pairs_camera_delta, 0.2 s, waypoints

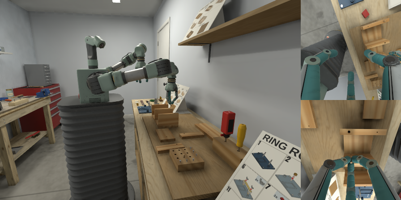R 157 18 1107, 0 98 22, -94 -8 33, 4, tips 0 -9 147, 9 5 147, -10 6 147. L -72 -156 1172, 1 97 22, 93 -9 36, 76, tips 0 46 147, 39 -23 147, -40 -23 146. Base. Camera 462, -1 -97 -22

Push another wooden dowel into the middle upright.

R: position x=-4 y=+4 z=+66 rotation rx=+0.6 ry=-0.3 rz=-1.0 grip=-4 thumb thumb_x=+0 thumb_y=+3 thumb_z=-1 index index_x=-4 index_y=-2 index_z=-2 middle middle_x=+3 middle_y=-2 middle_z=-2 | L: position x=+0 y=+0 z=+0 rotation rx=+0.0 ry=+0.1 rz=-0.4 grip=-1 thumb thumb_x=+0 thumb_y=+1 thumb_z=+0 index index_x=+0 index_y=+0 index_z=+0 middle middle_x=+0 middle_y=+0 middle_z=+0 | base forward=+0 left=+0 turn_left=+0.0
